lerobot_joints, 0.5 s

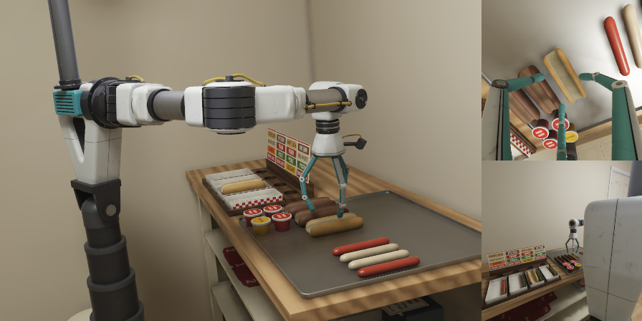R joints 83 96 -87 96 -88 84 -1, 375 -555 68, 1 3 -100, -100 -1 -1, 83, tips 0 -48 200, 42 24 200, -42 24 200. Torso joints 383. Base. Camera -625 -1296 504, 67 71 -23, 71 -70 -10
{"j1.pos": 82.7, "j2.pos": 96.4, "j3.pos": -86.9, "j4.pos": 95.9, "j5.pos": -88.2, "j6.pos": 83.7, "j7.pos": -1.5, "grip.pos": 48, "thumb_x.pos": 0.0, "thumb_y.pos": -47.6, "thumb_z.pos": 199.7, "index_x.pos": 41.5, "index_y.pos": 24.0, "index_z.pos": 199.8, "middle_x.pos": -41.9, "middle_y.pos": 24.2, "middle_z.pos": 199.6, "t1.pos": 383.0, "forward.pos": 0.0, "left.pos": 0.0, "turn_left.pos": 0.0}

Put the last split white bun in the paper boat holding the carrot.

{"j1.pos": 82.0, "j2.pos": 96.6, "j3.pos": -87.4, "j4.pos": 95.5, "j5.pos": -88.4, "j6.pos": 82.6, "j7.pos": -2.1, "grip.pos": 47, "thumb_x.pos": 0.0, "thumb_y.pos": -47.6, "thumb_z.pos": 199.8, "index_x.pos": 41.9, "index_y.pos": 23.6, "index_z.pos": 200.0, "middle_x.pos": -41.2, "middle_y.pos": 24.4, "middle_z.pos": 199.7, "t1.pos": 383.0, "forward.pos": 0.0, "left.pos": 0.0, "turn_left.pos": 0.0}
